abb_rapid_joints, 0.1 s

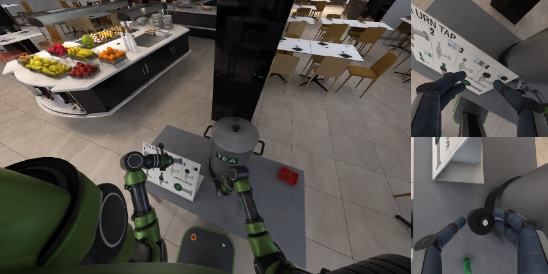R joints -25 -5 106 27 -110 30, 411 2 166, 35 30 -89, 94 -13 32, 48, tips 0 -33 145, 12 32 147, -12 32 147. L joints 30 -15 140 57 -104 95, 408 262 340, 43 -6 -90, 26 -95 19, 47, tips 0 33 145, 12 -32 147, -12 -32 147. Torso joints 771. Base. Camera 106 17 991, 61 14 -78, 22 -98 0
T_ROB_R: MoveAbsJ [-24.6,-4.7,106.2,27.2,-110.3,29.9], vmax, fine, tool0;
T_ROB_R: g_MoveTo 48.1;
T_ROB_R: Set_thumb [0.0,-33.1,145.3];
T_ROB_R: Set_index [11.5,32.3,146.8];
T_ROB_R: Set_middle [-11.5,31.9,147.0];
T_ROB_L: MoveAbsJ [29.8,-14.5,139.9,57.2,-104.0,94.8], vmax, fine, tool0;
T_ROB_L: g_MoveTo 47.4;
T_ROB_L: Set_thumb [0.0,32.8,145.4];
T_ROB_L: Set_index [11.5,-31.6,146.9];
T_ROB_L: Set_middle [-11.5,-31.7,146.6];
Set_torso [771.0];
Set_base [0.0,0.0,0.0];

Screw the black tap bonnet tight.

T_ROB_R: MoveAbsJ [-24.9,-4.5,106.0,26.8,-110.1,30.7], vmax, fine, tool0;
T_ROB_R: g_MoveTo 42.1;
T_ROB_R: Set_thumb [0.0,-28.1,145.2];
T_ROB_R: Set_index [11.5,27.3,146.8];
T_ROB_R: Set_middle [-11.5,25.9,147.0];
T_ROB_L: MoveAbsJ [29.7,-14.4,139.9,57.2,-104.0,94.8], vmax, fine, tool0;
T_ROB_L: g_MoveTo 47.5;
T_ROB_L: Set_thumb [0.0,32.5,146.2];
T_ROB_L: Set_index [11.5,-31.2,146.8];
T_ROB_L: Set_middle [-11.5,-31.7,146.9];
Set_base [0.1,0.0,0.0];
